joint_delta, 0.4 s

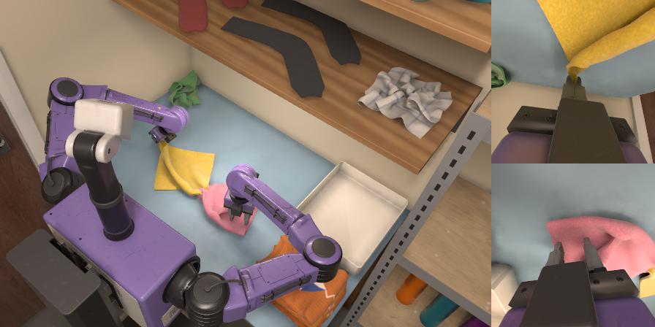R joints 88 36 84 114 -63 -101 -90, 419 -73 19, 0 0 -100, -33 94 0, 40. L joints 119 51 45 108 -66 -111 -4, 489 374 50, 3 58 -82, -100 5 0, 3. Torso joints 641. Base. Camera -197 -507 1189, 53 37 -76, 61 -79 4

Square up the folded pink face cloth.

R497499498499495503499497 L499499500499500500499499 B500500500
